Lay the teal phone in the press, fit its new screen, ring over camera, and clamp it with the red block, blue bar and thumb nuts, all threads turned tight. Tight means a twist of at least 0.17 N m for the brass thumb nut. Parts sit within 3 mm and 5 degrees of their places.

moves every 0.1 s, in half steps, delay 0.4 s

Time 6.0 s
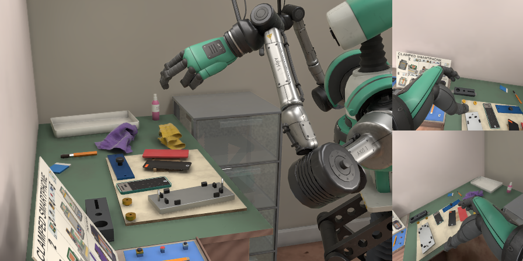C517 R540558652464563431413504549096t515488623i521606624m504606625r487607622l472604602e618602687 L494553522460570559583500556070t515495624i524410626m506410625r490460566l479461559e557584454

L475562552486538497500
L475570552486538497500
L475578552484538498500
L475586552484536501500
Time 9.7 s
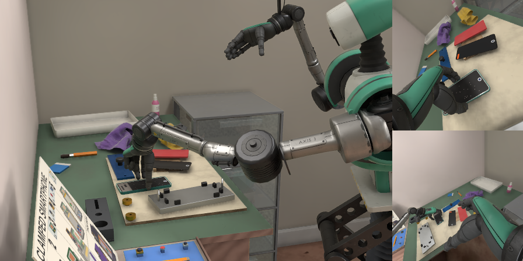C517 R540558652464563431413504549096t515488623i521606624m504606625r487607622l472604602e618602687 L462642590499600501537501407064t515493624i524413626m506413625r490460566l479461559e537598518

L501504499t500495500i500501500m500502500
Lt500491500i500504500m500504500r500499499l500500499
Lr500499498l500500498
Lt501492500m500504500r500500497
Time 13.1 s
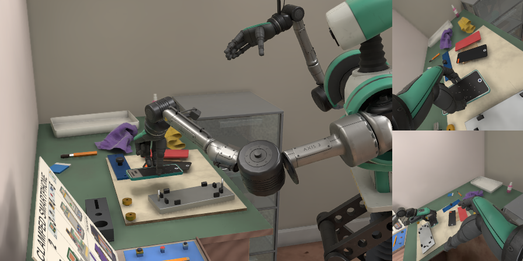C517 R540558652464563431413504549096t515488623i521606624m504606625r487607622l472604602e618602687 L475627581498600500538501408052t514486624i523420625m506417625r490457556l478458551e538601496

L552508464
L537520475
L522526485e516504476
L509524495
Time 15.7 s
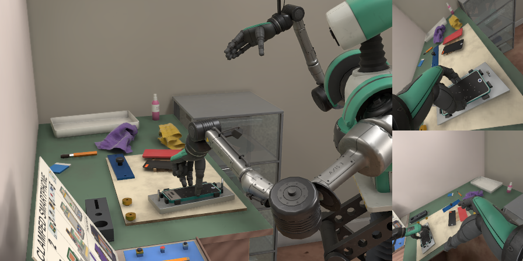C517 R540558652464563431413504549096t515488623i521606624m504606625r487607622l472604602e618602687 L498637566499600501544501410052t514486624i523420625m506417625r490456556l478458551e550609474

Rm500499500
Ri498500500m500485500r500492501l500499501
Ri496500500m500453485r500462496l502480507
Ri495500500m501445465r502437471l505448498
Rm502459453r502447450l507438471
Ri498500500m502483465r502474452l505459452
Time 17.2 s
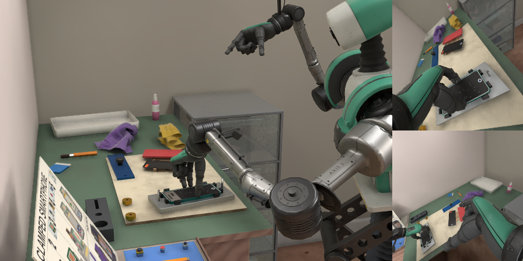C517 R540558652464563431413504549072t515488623i515606624m506544574r490540566l479539560e618602687 L498637567499600501544501410052t514486624i523420625m506417625r490456556l478458551e550609474

R478508491514482495500t500508501 L501498499t501501500i500496500m500499499r500502506l500501504
R461514485523470492500t500506500i500493500 L502494496t501508500i500493500m500496500l501502508
R452522482527462491500t500503501i500496501 L500486489500500503500t501509500i500493500m500496500
R450532479530458491500t500514501i500486501m500500498r500500498l500500498 L501472475501500507500r500500502l500501504
R451542478533456494500t500502500i500499500m500500501r500501500l500499500 L504458460500500511500t500502500i500499500r500500502
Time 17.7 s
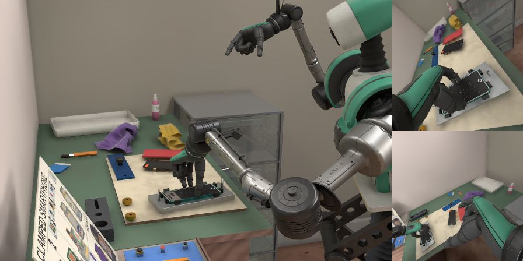C517 R538559651470566432410504544059t515496624i516597625m506544574r490540566l479539560e618598688 L498637567499600501544501410052t514486624i524419625m506417625r490458559l479459553e550609474

R452550482533458496500m500500501r500500501e541322491 L506444442501500516500r500500502
R451558483533460499500m500500501r500500501l500500501 L504434427501500518500
R447570476532458502500 L503428417501500521500r500501501
R447580473532456505500 L503428414499500523500r500501501
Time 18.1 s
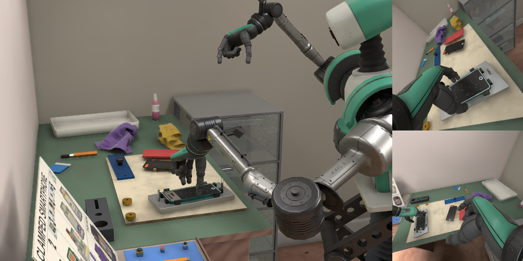C517 R528565647494581442401504517045t515505625i516587626m506544573r490540565l479539559e623574691 L498632562495600501544503410066t515494624i524413625m507413625r490459563l478461559e552607470

R450590476532456508500 L503428411499500523500
R452596476532456511500 L503430411499500523500r500501501
R457598475531456515500 L505436410499500523500r500500501
R457598475529456516500 L506444411501500524500
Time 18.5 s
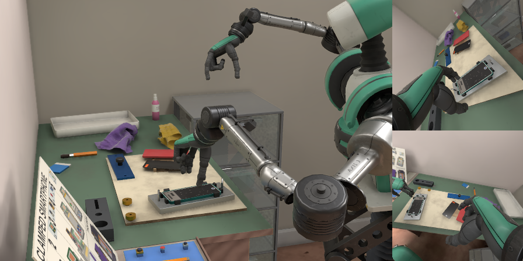C517 R519579643508593463401504487053t515500624i516593625m506544575r490540566l479539560e620548686 L498618546480598502543510410066t515494624i524413625m507413625r490459565l478461559e560600457

R457596475529458519500 L505452412501500524500
R457592475529458519500 L503460419501500521500
R457586475526456522500 L503468431500500517500
R457580478525456523500 L503476448500500514500
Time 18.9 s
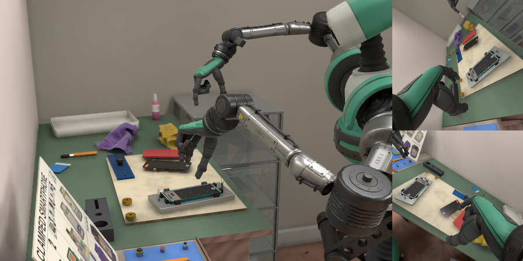C517 R510596640509598484408502462053t515500624i516593625m506544575r490540566l479539560e610544684 L499606530465594501541516410066t515494624i524413625m507413625r490460566l478461559e571591446

R457574478523456527500 L502484465500500508500
R458566479522456529500 L502490479500500506500
R459560478519454529500 L499494490
R459552478518456530500
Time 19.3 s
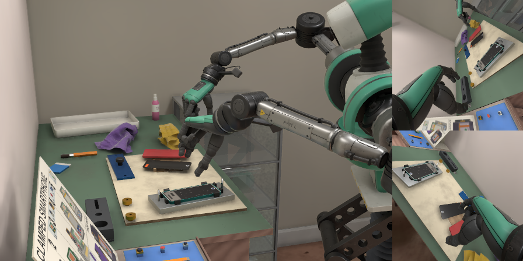C517 R500616636496600507425501434053t515500624i516593625m506544575r490540566l479539560e594545680 L499597514451587502537523410066t515494624i524413625m507413625r490460566l478461559e593569437

R459546481513456531500 L500500500
R458538482512456533500
R461532485509456533500e480554502
R464522485508462531500e483546500
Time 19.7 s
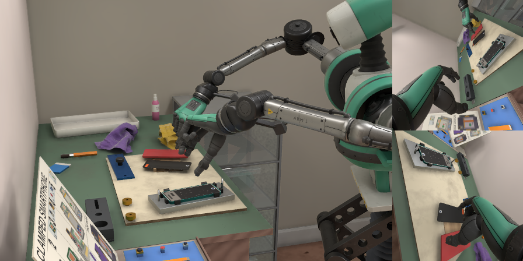C517 R490628632473595516449500414053t515500624i516593625m506544575r490540566l479539560e585552678 L499596511449586502537524410066t515494624i524413625m507413625r490460566l478461559e596566436

R473516489505470523500e489536500
R483508494502480517500e496524501
R492504497
hold
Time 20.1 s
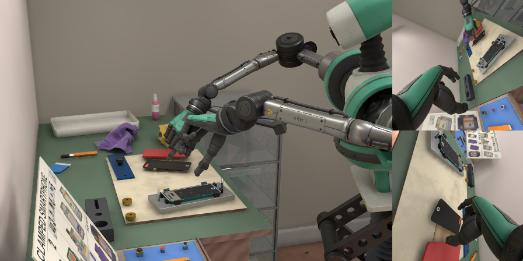C517 R482634629452587512474499404053t515500624i516593625m506544575r490540566l479539560e581561678 L499596511449586502537524410066t515494624i524413625m507413625r490460566l478461559e596566436

hold
hold
R501510499
R500520497503500500500
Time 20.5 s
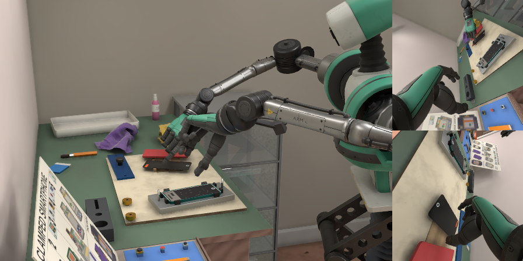C517 R478636627442581508485499401053t515500624i516593625m506544575r490540566l479539560e579566678 L499596511449586502537524410066t515494624i524413625m507413625r490460566l478461559e596566436

R499526496
R499526499
R500522500e493506496
R501516501e493502496
R500506500e497496497
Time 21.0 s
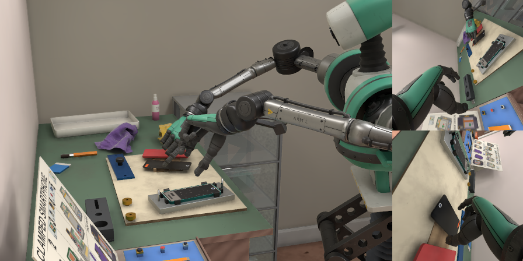C517 R478639627442581508485500401053t515500624i516593625m506544575r490540566l479539560e578567677 L499596511449586502537524410066t515494624i524413625m507413625r490460566l478461559e596566436

Re500500500
hold
Rt500503500i500496500
Rt500508500i500494500
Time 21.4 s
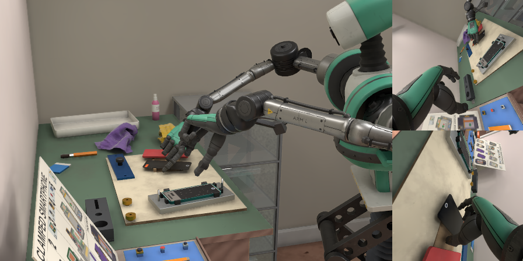C517 R478643627442581508485500401053t515500624i516593625m506544575r490540566l479539560e577568677 L499596511449586502537524410066t515494624i524413625m507413625r490460566l478461559e596566436

Rt500511500i500494500
Rt500505500i499494500
Rt500504500i499495500
Rm500500499l500500499
Rt501506500i501494500m500500497r500500497l501500497
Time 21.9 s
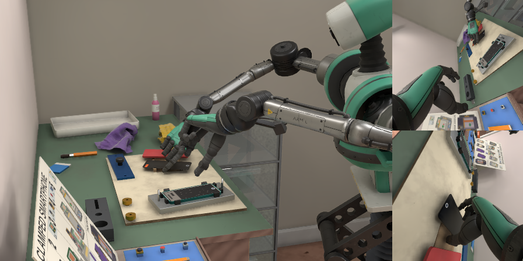C517 R478643627442581508485500401049t515503624i516590625m506544575r490540566l479539560e577568677 L499596511449586502537524410066t515494624i524413625m507413625r490460566l478461559e596566436

hold
Rt501507500i501494500m500500497r500500497l501500497
Ri500494500m500500497r500500497l500500498
Rm500500497l500500498
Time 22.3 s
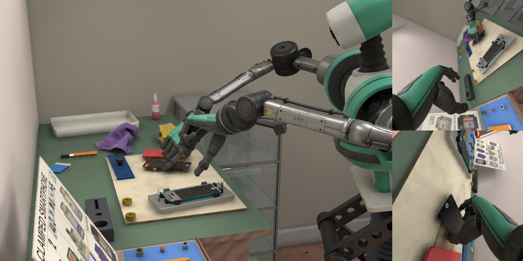C517 R478643627442581509485500401042t514507624i514586625m506544574r490540566l478539559e577568677 L499596511449586502537524410066t515494624i524413625m507413625r490460566l478461559e596566436

Rm500500497r500501498l500501498
R501494499
R502484496500498500500
R506470486500496500500t500507500m500500499r500501498l500501499
R509462472500492500500
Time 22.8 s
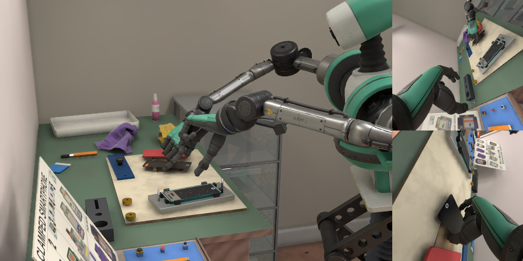C517 R478643627442581509485500401042t515508624i515585625m506544569r490540561l479539555e577568677 L499596511449586502537524410066t515494624i524413625m507413625r490460566l478461559e596566436

R517466454500488500500
R523478437500482500500
R527490421501478499500e481488483
R529496412503474500500e475486477
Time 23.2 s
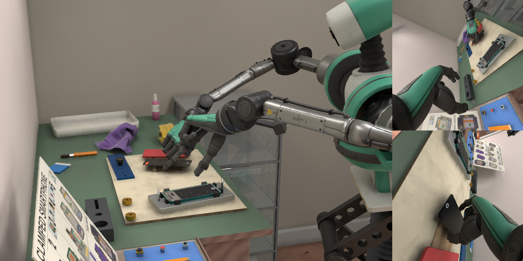C517 R479640626442581508487500401041t515508624i515585625m506544567r490541560l479540554e578566677 L499596511449586502537524410066t515494624i524413625m507413625r490460566l478461559e596566436

R532498406501474501500
R535500406500474500500
R536500405501474499500
R535498406503472500500
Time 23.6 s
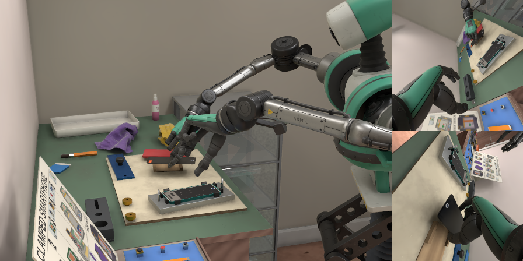C517 R483635613442581502498500400041t515508624i515585625m506544567r490542559l478541553e576563675 L499596511449586502537524410066t515494624i524413625m507413625r490460566l478461559e596566436

R533498407501474501500
R532500409500474500500
R529500417500476500500
R526498431500480500500
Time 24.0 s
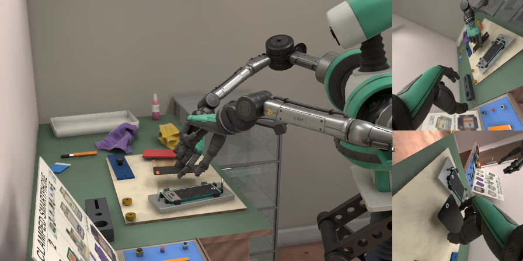C517 R490635591442581491519502402041t515508624i515585625m506544567r490542559l478541553e569561668 L499596511449586502537524410066t515494624i524413625m507413625r490460566l478461559e596565436

R519498457500486500500e486512486
R510496479e496512498
Rt499506500i501494500
hold
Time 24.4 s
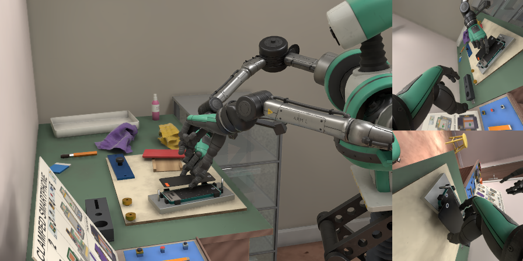C517 R496635573444581482535503407041t515508624i515585625m506544567r490542559l478541553e563562661 L499596511449586502537524410066t515494624i524413625m507413625r490460566l478461559e596565436

hold
hold
hold
hold
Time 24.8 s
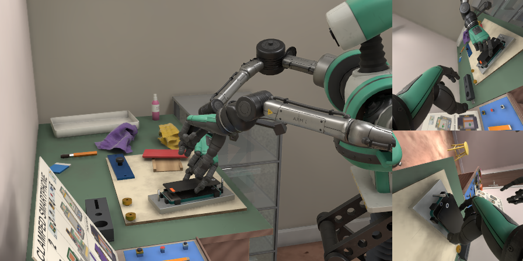C517 R498635569445581479540503408041t514508624i515585625m506544567r490542559l478541553e562564661 L499596511449586502537524410066t515494624i524413625m507413625r490460566l478461559e596566436

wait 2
R501500504 B500500501
R503500514501502501500 B500502505
R502500526500504500500 B500503510
R503498535500506500500 B500505514
R503498541500508500500 B500506517
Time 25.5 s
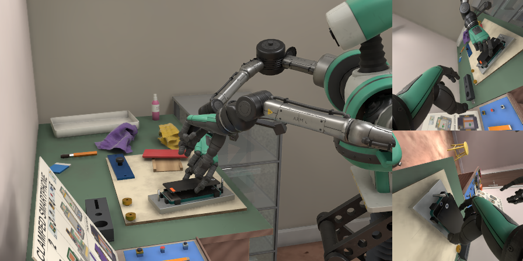C517 R498635569445581479540503408041t514508624i516585625m506544567r490542559l478541553e562564661 L499596511449586502537524410066t515494624i524413625m507413625r490460566l478461559e596566436

R505498548500510500500 B500507520
R506500547500508500500 B500507521
R505500545500508500500 B500506520
R505500540500506500500t501506500 B500505516
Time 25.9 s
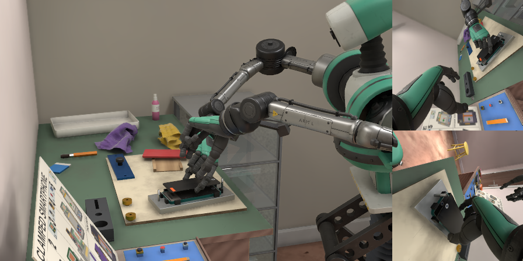C517 R498635570445581479539503408041t514508624i516585625m506544567r490542559l478541553e562563661 L501596505449586500540524411066t515494624i524413625m507413625r490460566l478461559e601566434

R504498530500504500500 B500504512
R504500518 B500503508
R500498508
hold
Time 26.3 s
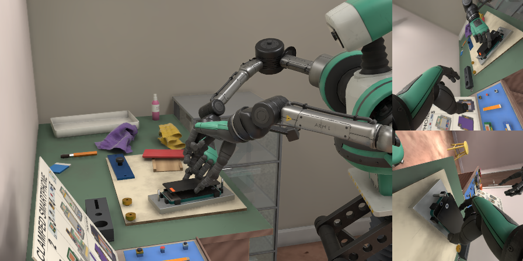C517 R498635569445581479539503408041t514508624i516585625m506544567r490542559l478541553e561563661 L504596495449586497545524414066t515494624i524413625m507413625r490460566l478461559e607566430

hold
R500500500
hold
hold
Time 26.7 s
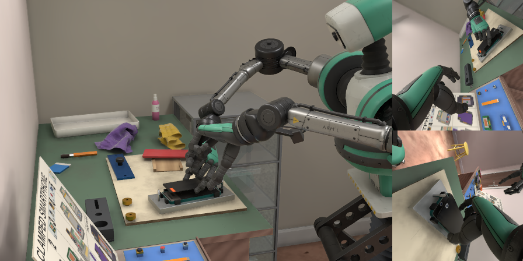C517 R498635569445581479540503408041t515508624i516585625m506544567r490542559l478541553e561563661 L505596493449586496546524414066t515494624i524413625m507413625r490460566l478461559e609566429

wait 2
R500500500
R500504497
R500506494501498501500
R502508493
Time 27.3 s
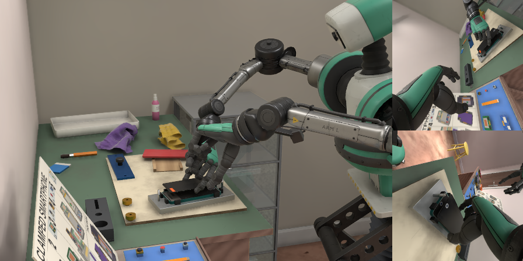C517 R498635569445581479540503408041t515508624i516585625m506544567r490542559l478541553e561563661 L505596493449586496546524414066t515494624i524413625m507413625r490460566l478461559e609566429

R500506494503498503500
R500508494
R500506494
R502506496
R501506499
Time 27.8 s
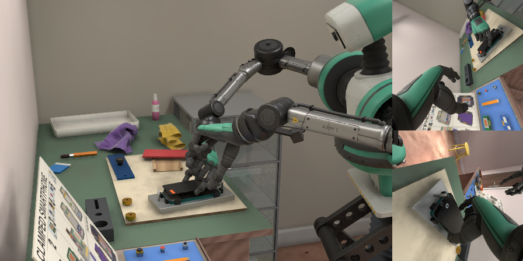C517 R498636568445581479541504409041t515508624i516585625m506544567r490542559l478541553e560564660 L505596493449586496546524414066t515494624i524413625m507413625r490460566l478461559e609566429

R501508501
R501510501
R500512500
R500500500500500500500
